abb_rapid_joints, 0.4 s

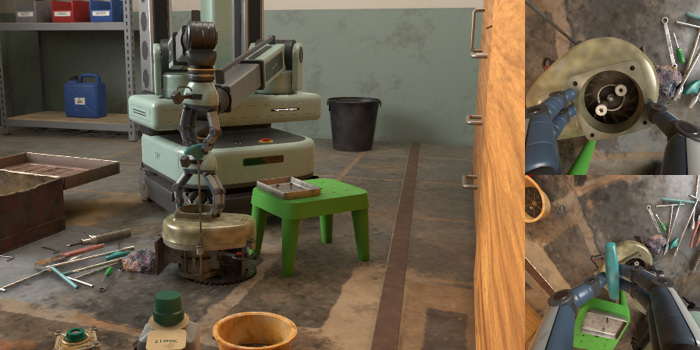R joints 17 95 225 -1 -97 139, 656 -358 343, -4 -2 -100, -91 -42 4, 10, tips 0 -14 144, 12 13 146, -12 13 146. L joints -45 80 249 1 -69 80, 550 -329 169, 13 -15 -98, -82 -58 -2, 88, tips 0 51 146, 12 -55 147, -12 -53 147. Torso joints 18. Camera 1989 -900 585, -87 45 -21, 46 89 0
T_ROB_R: MoveAbsJ [16.7,95.3,224.6,-1.5,-97.0,138.5], vmax, fine, tool0;
T_ROB_R: g_MoveTo 9.8;
T_ROB_R: Set_thumb [0.0,-13.7,144.5];
T_ROB_R: Set_index [11.5,13.2,146.1];
T_ROB_R: Set_middle [-11.5,13.3,145.9];
T_ROB_L: MoveAbsJ [-44.6,79.8,249.3,0.9,-68.6,79.5], vmax, fine, tool0;
T_ROB_L: g_MoveTo 87.7;
T_ROB_L: Set_thumb [0.0,50.7,145.8];
T_ROB_L: Set_index [11.5,-55.1,146.8];
T_ROB_L: Set_middle [-11.5,-53.1,146.5];
Set_torso [17.6];

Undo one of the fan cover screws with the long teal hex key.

T_ROB_R: MoveAbsJ [16.9,95.1,225.0,-1.5,-96.8,138.3], vmax, fine, tool0;
T_ROB_R: g_MoveTo 0.0;
T_ROB_R: Set_thumb [0.0,12.4,130.4];
T_ROB_R: Set_index [11.5,-10.7,134.1];
T_ROB_R: Set_middle [-11.5,-8.3,136.2];
T_ROB_L: MoveAbsJ [-44.7,79.2,251.5,0.8,-68.3,79.4], vmax, fine, tool0;
T_ROB_L: g_MoveTo 73.2;
T_ROB_L: Set_thumb [0.0,20.3,142.2];
T_ROB_L: Set_index [11.5,-31.4,146.2];
T_ROB_L: Set_middle [-11.5,-21.7,143.7];
